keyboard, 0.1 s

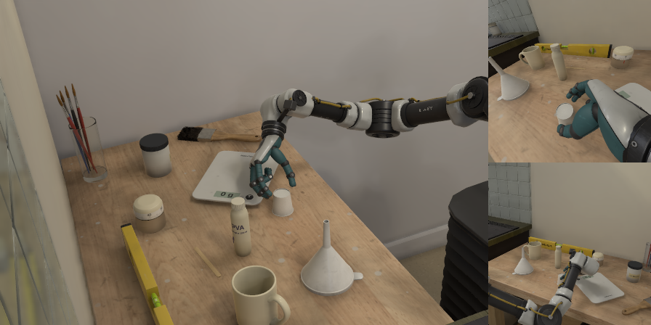R 16 856 1266, 38 71 -60, -85 0 -53, 60, tips 15 9 124, 23 84 125, 6 84 125, -10 40 66, -21 39 60. Camera 920, -4 52 85, 100 8 0

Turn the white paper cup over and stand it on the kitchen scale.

> d1 f7 s2 x1
